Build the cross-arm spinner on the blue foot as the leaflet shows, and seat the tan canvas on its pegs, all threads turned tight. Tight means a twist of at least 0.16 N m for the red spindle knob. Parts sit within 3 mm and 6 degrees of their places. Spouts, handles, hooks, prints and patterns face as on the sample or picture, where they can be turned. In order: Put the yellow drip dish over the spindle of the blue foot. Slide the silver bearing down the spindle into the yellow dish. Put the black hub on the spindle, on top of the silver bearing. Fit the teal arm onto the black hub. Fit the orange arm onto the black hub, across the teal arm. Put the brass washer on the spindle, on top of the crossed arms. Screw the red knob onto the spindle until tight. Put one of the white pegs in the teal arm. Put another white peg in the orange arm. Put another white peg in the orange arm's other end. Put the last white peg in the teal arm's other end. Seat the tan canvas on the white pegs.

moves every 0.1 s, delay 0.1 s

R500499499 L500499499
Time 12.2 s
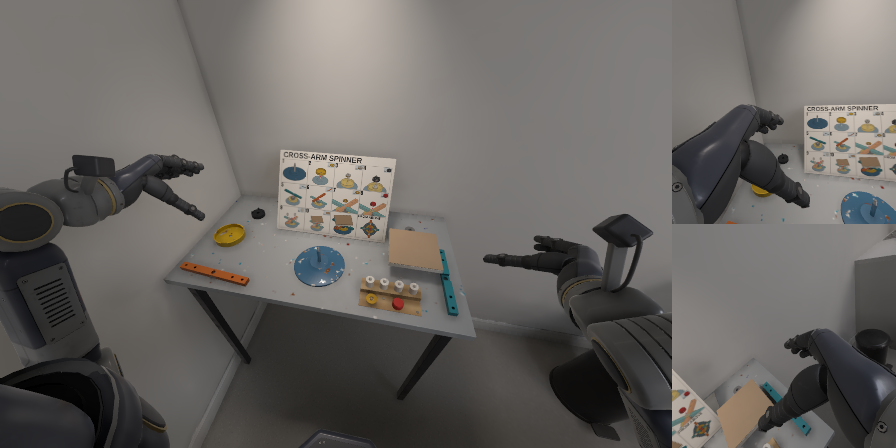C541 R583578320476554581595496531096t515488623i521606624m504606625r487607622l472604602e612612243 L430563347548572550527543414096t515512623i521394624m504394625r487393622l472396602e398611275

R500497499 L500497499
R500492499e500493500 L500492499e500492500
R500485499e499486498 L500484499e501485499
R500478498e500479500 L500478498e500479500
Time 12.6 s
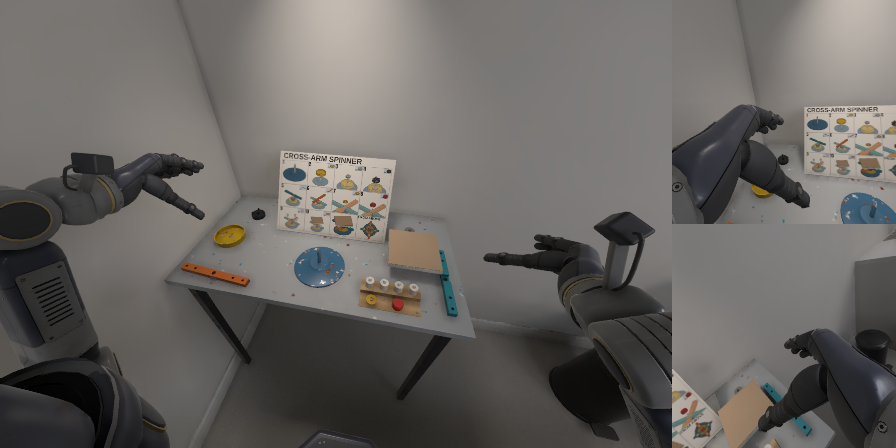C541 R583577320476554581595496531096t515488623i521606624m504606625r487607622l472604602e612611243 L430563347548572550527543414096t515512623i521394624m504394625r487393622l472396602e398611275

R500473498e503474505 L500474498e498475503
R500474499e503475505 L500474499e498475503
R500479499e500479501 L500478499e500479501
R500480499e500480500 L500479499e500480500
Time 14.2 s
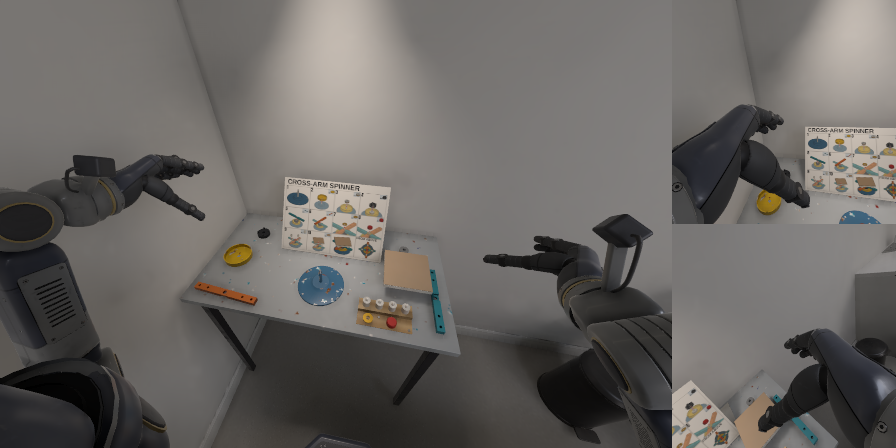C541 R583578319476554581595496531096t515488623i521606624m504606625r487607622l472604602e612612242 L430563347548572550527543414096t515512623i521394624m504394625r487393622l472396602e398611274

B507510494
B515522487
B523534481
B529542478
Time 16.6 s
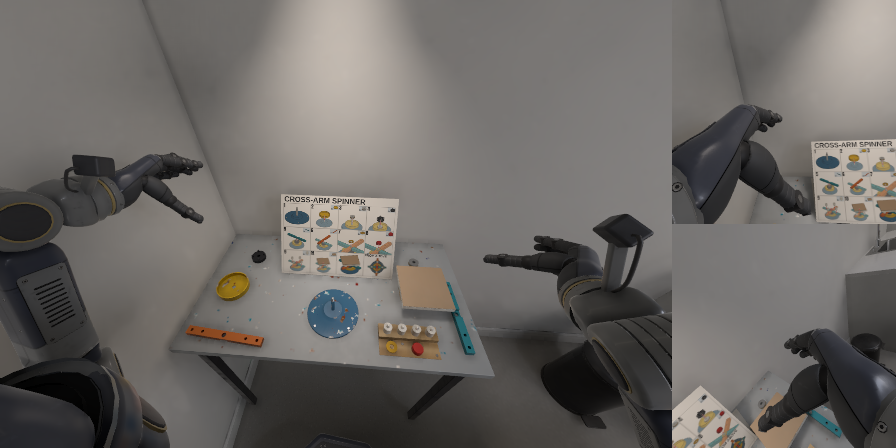C541 R583578319476554581595496531096t515488623i521606624m504606625r487607622l472604602e612612242 L430563347548572550527543414096t514522618i521386621m504385620r487388619l472393601e398611274

Lt501511490i500489490l498484485
Li500494494m500492494r500490492
Li500498497
Lm500497497r500498498l499497497
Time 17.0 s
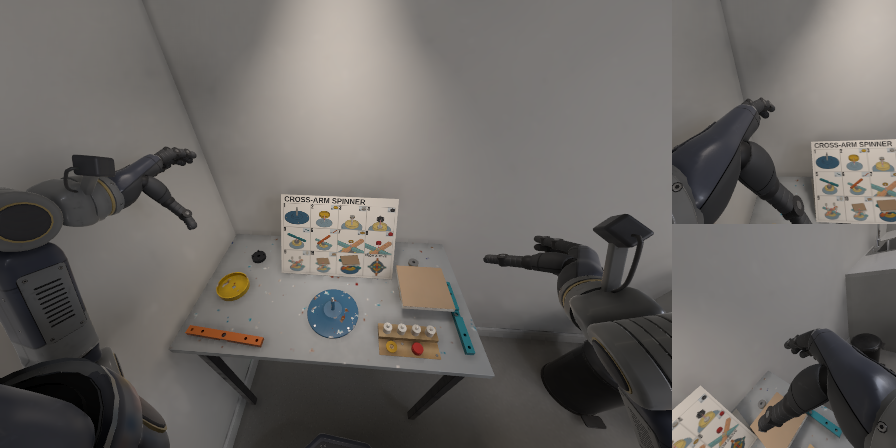C541 R583578319476554581595496531096t515488623i521606624m504606625r487607622l472604602e612612243 L430563347548572550527543414096t515536606i521371608m504370609r487370605l470376585e398611275

R500503499500498500500 L499505500499500501500t500493506i500511509m500511508r500509508l502509509
R499508500500495500500 L497513502498499502500t500488510i500512510m500513510r500512510l502510511
R499515501499490500500 L494525504497498503500t500489509i500512509m500512509r500512509
R499522502499485500500 L491538507495498505500t500492506m500505504
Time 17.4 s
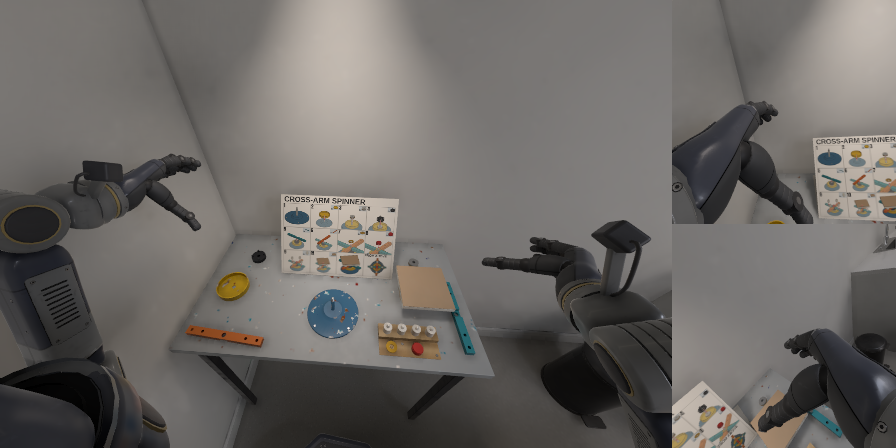C541 R583582320469555578592496539096t515488623i521606624m504606625r487607622l472604602e608617236 L428569349545575549527541413096t515526615i521382617m504382618r487381614l471385594e400614273

R498526503499483500500e466529461 L490546508493497507500t500498502m500500499r500503502l500502501
R497527503500482500500e467523467 L489549509492497507500t500493502i500508503m500503500
R498527503500481501500e470518475 L489550510492497507500t500502498i500500501m500501501
R498528504499481500500e474514485 L489550510492496507500t500501499
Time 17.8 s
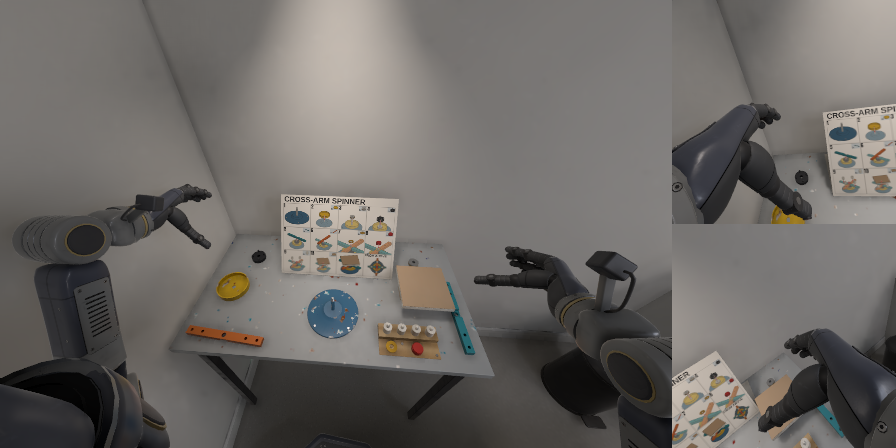C541 R581593322449555566578497563096t515488623i521606624m504606625r487607622l472604602e593628222 L423591353535584541527533410096t515521618i521388620m504385619r487384616l472387595e408623267

R498528504499481500500e473513496 L489549510492496506500t500496502i500501500
R498528504499481500500e474513505 L489549510491496506500t500500501i500500499
R497528504500481499500e484508507 L488550510491495506500t501500500i500499499
R496528504500481499500e497502503 L489550510491495506500t500502499
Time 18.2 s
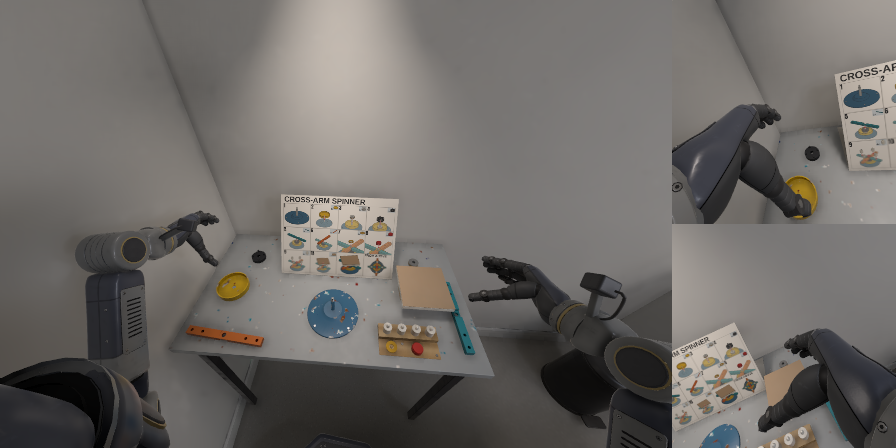C541 R579605323434555550559498581096t515488623i521606624m504606625r487607622l472604602e585632221 L418611357526591533529525408096t515521618i521387619m504384620r487384616l471387595e413628263

R497528503499481499500e507498502 L489549510491495505500
R497528504499481499500e512495504 L489549510490495505500
R497528504499481499500 L489550510490495505500
R496528504499481499500 L489550510490495505500
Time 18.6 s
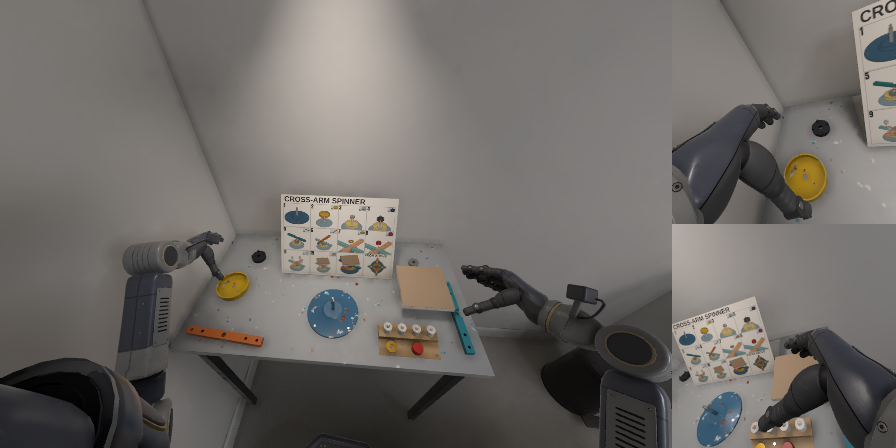C541 R577619325421557525529499596096t515488623i521606624m504606625r487607622l472604602e587631223 L412637362516597518536511407096t515522618i521385619m504384620r487384616l471387595e419631262

R496527505500482499500 L489546510491494504500e500499504
R496527505500482499500 L490540509492495503500
R496528505499481499500 L491532506494496503500
R495528504499481499500 L495522504496497502500
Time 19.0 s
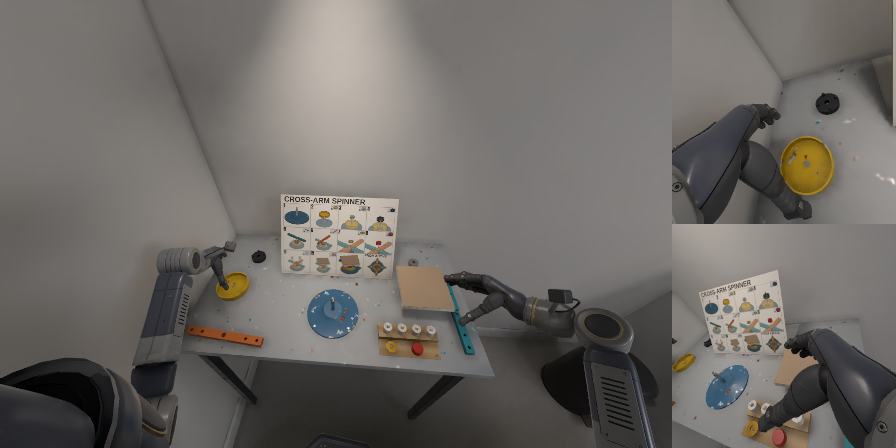C541 R575630326418557504505499600096t515488623i521606624m504606625r487607622l472604602e593629227 L408654365511599507541502409096t515522618i521385619m504384620r487384616l471387595e418630263

R496526504500483499500 L498512502498498501500
R496523504500485499500 L499504500
R497518503500488499500
R498512501500492499500
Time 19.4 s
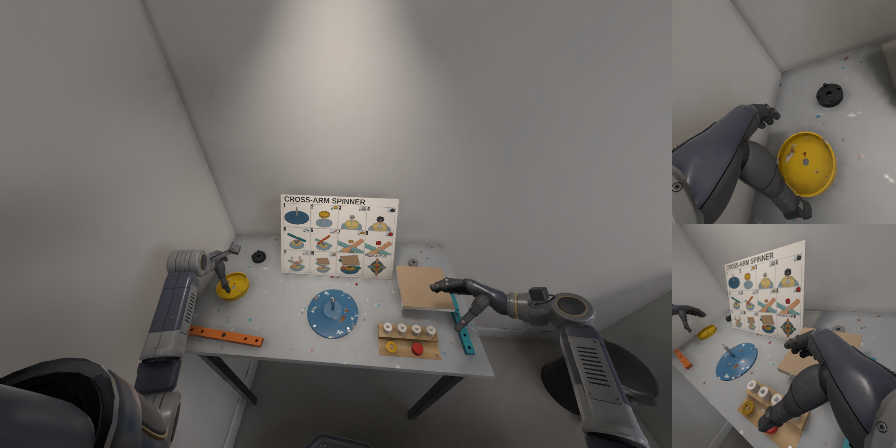C541 R573642327421558481477500597096t515488623i521606624m504606625r487607622l472604602e600624238 L407659366509599505544500410096t515522618i521385619m504384620r487384616l471387595e419630265

R498506500500495499500
R499502499e505496503
R500500499
hold
